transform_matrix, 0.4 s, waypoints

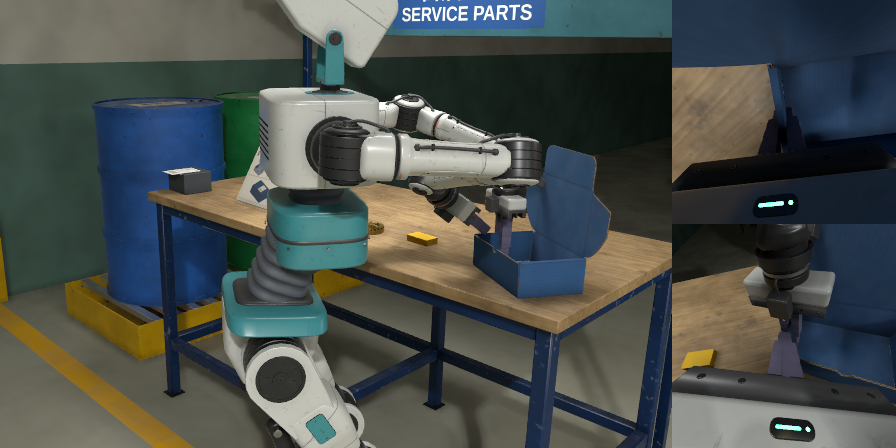R 474 109 98, 73 36 -57, 28 -93 -23, 0. L 531 117 15, 0 0 -100, 2 -100 0, 9. Base. Camera -214 -1389 542, 20 94 -26, 98 -21 1
right matrix: 0.618 0.282 0.734 0.474 -0.007 -0.931 0.364 0.109 0.786 -0.230 -0.574 0.098; gripper: 0.000
left matrix: 1.000 0.015 0.002 0.531 0.015 -1.000 -0.001 0.117 0.002 0.001 -1.000 0.015; gripper: 0.009
base: 0.000 0.000 0.000

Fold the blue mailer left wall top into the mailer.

right matrix: 0.647 0.279 0.709 0.472 0.009 -0.933 0.359 0.109 0.762 -0.226 -0.607 0.079; gripper: 0.003
left matrix: 1.000 0.016 -0.007 0.530 0.016 -1.000 0.002 0.116 -0.007 -0.002 -1.000 0.009
